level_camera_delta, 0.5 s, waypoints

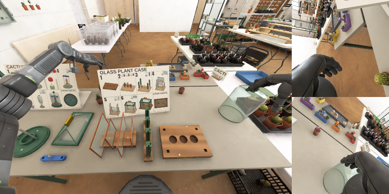R 463 274 278, 0 100 0, -1 0 100, 96, tips 15 -12 123, 21 106 124, 4 106 125, -13 107 122, -28 104 102. L -358 328 617, -29 83 47, -85 0 -52, 70, tips 15 -4 125, 21 -89 125, 4 -89 125, -12 -90 122, -27 -90 109. Base. Head -1 40. Camera 536, 0 69 72, 100 0 0

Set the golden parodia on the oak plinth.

R500500500 L499595500500500500501t500500499i500500500m500501500r500500500l500498500 B500500500 E500500
